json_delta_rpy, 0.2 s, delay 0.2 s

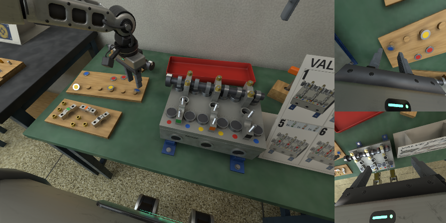R 468 -178 350, 0 0 -100, 0 -100 0, 110. L 497 245 75, -1 0 -100, 49 87 0, 42. Base. Head 14 53. Camera 112 19 462, 58 15 -80, 25 -97 0

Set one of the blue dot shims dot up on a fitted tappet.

{"left": {"position": {"x": 0.5, "y": 0.0, "z": -4.6}, "rotation": {"roll": 0.0, "pitch": -0.2, "yaw": -0.2}, "grip": 0.39}}
